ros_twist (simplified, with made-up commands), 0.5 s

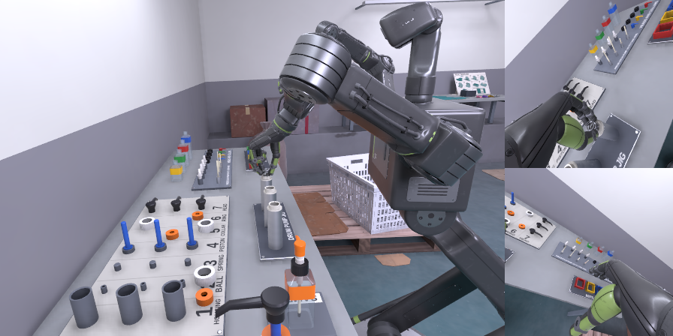R 328 -345 334, 0 0 -100, 100 0 0, 96, tips 15 -12 123, 21 106 124, 4 106 125, -13 107 122, -28 104 102. L 413 -5 130, 0 1 -100, -96 27 0, 13, tips 15 -32 125, 25 -58 126, 6 -60 126, -10 -41 61, -21 -40 55. Base. Camera 313 822 413, 16 -94 -31, -99 -15 -4

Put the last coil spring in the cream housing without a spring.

right_twist: {linear: {x: 0.000, y: 0.000, z: 0.000}, angular: {x: 0.00, y: 0.00, z: 0.00}}
right_gripper: {position: 0.096}
right_thumb: {thumb_x: 0.000, thumb_y: 0.000, thumb_z: 0.000}
right_index: {index_x: 0.000, index_y: 0.000, index_z: 0.000}
right_middle: {middle_x: 0.000, middle_y: 0.000, middle_z: 0.000}
right_ring: {ring_x: 0.000, ring_y: 0.000, ring_z: 0.000}
right_little: {little_x: 0.000, little_y: 0.000, little_z: 0.000}
left_twist: {linear: {x: 0.003, y: 0.002, z: 0.001}, angular: {x: 0.00, y: 0.00, z: 0.00}}
left_gripper: {position: 0.012}
left_thumb: {thumb_x: -0.003, thumb_y: 0.016, thumb_z: 0.003}
left_index: {index_x: 0.002, index_y: -0.010, index_z: 0.003}
left_middle: {middle_x: 0.000, middle_y: -0.006, middle_z: 0.002}
left_ring: {ring_x: 0.000, ring_y: 0.000, ring_z: 0.000}
left_little: {little_x: 0.000, little_y: 0.000, little_z: 0.000}
cmd_vel: {linear: {x: 0.000, y: 0.000}, angular: {z: 0.000}}
